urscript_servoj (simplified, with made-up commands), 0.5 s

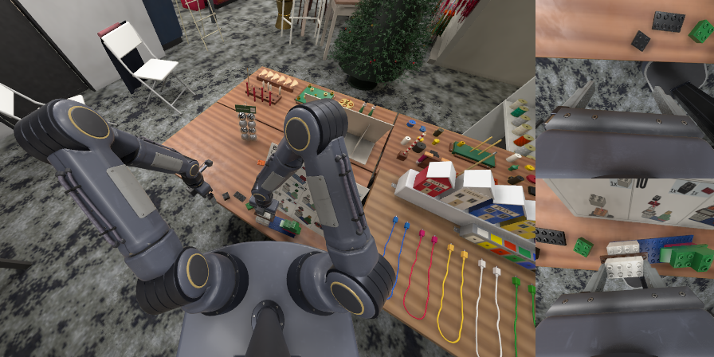R joints -37 61 -5 114 -37 20 94, 331 14 84, 0 0 -100, -39 -92 1, 62. L joints 15 40 -1 115 -45 27 -11, 401 283 111, 0 0 -100, -59 -81 0, 107. Torso joints 576. Base. Head 0 58. Camera 42 1 835, 53 0 -85, 0 -100 0
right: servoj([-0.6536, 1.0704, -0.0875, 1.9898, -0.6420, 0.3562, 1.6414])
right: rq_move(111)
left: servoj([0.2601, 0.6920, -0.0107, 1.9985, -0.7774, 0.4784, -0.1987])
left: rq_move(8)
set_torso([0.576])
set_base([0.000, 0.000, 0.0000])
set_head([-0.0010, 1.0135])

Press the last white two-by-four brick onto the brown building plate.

right: servoj([-0.6620, 1.1167, -0.1093, 1.9772, -0.6480, 0.3157, 1.6513])
right: rq_move(134)
set_head([0.0002, 1.0114])
